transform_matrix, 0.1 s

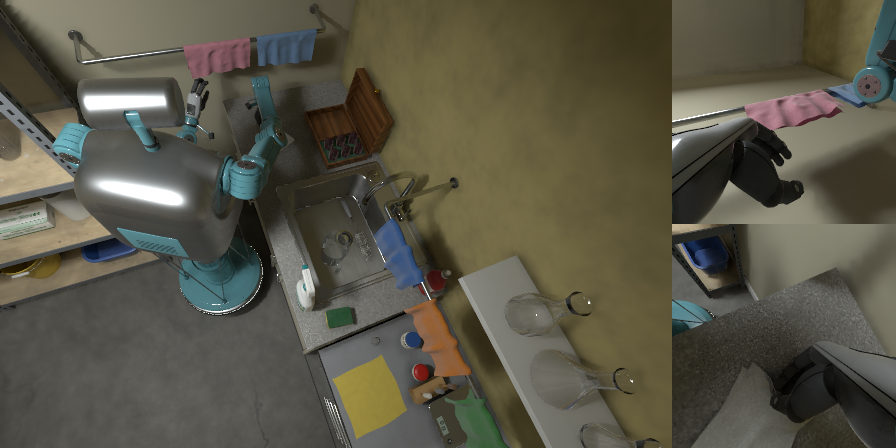R 523 -172 31, -44 -49 -75, 50 56 -66, 9, tips 15 37 123, 21 60 125, 4 62 125. L 527 74 201, 99 -10 -10, -10 -2 -99, 34, tips 15 -23 124, 21 -71 125, 4 -72 125. Base. Camera -442 -459 1278, 42 -7 -91, 16 -98 15
right matrix: -0.744 0.505 -0.438 0.523 0.668 0.557 -0.493 -0.172 -0.005 -0.659 -0.752 0.031; gripper: 0.009; thumb: 0.015 0.037 0.123; index: 0.021 0.060 0.125; middle: 0.004 0.062 0.125
left matrix: -0.095 -0.099 0.990 0.527 -0.995 -0.017 -0.098 0.074 0.026 -0.995 -0.097 0.201; gripper: 0.034; thumb: 0.015 -0.023 0.124; index: 0.021 -0.071 0.125; middle: 0.004 -0.072 0.125
base: 0.000 0.000 0.000

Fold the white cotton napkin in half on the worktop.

right matrix: -0.755 0.510 -0.412 0.526 0.655 0.590 -0.471 -0.166 0.003 -0.626 -0.780 0.031; gripper: 0.028; thumb: 0.015 0.026 0.125; index: 0.021 0.067 0.125; middle: 0.004 0.067 0.125
left gripper: 0.033; middle: 0.004 -0.071 0.125
